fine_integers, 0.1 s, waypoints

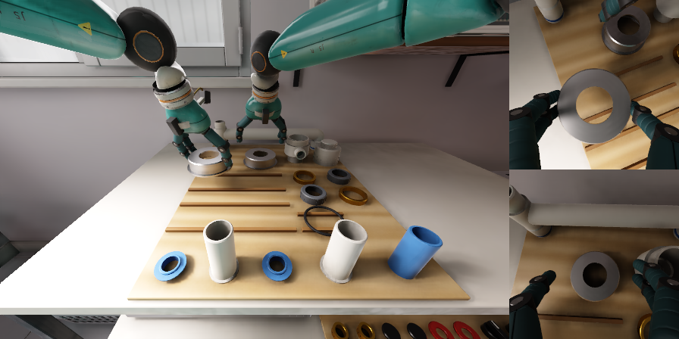R 700 -18 93, 50 4 -87, 9 -100 1, 112, tips 0 -65 146, 12 64 147, -12 64 147. L 574 113 88, 35 -15 -93, -41 -91 -1, 91, tips 0 56 146, 12 -53 147, -12 -53 147. Base. Head 0 30. Camera 198 0 269, 87 0 -50, 0 -100 0
70023,-1832,9342,-30185,-1324,-8029,11155,0,-6480,14577,1152,6353,14688,-1151,6417,14671,57419,11344,8794,29443,-6363,5828,9148,0,5568,14587,1151,-5309,14663,-1152,-5272,14666,0,0,0,1,5219

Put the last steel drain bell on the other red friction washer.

70058,-1860,5985,-30185,-1324,-8033,11157,0,-6558,14537,1151,6312,14686,-1151,6426,14635,57478,11329,8786,29385,-6560,5695,7655,0,3119,14498,1152,-3355,14598,-1151,-3320,14591,70,-30,-7,-43,5200
